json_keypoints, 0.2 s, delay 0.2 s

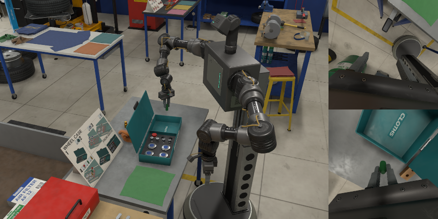R 317 -386 969, 0 0 -100, 94 33 0, 18. L 330 450 1071, 0 0 -100, -26 -97 0, 79. Base. Camera 773 1464 2168, -19 -82 -54, -97 24 -2
{"right": {"points": [317.0, -385.7, 1089.4, 299.3, -392.5, 969.3, 335.6, -379.9, 969.4]}, "left": {"points": [330.1, 450.5, 1191.5, 316.7, 402.5, 1071.6, 342.7, 498.3, 1071.4]}, "base": [0.0, 0.0, 0.000]}

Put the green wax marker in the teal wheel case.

{"right": {"points": [344.9, -287.8, 1087.8, 337.1, -293.0, 967.8, 353.5, -281.5, 967.9]}, "left": {"points": [330.0, 451.2, 1191.2, 316.7, 403.1, 1071.4, 342.7, 498.8, 1071.1]}}
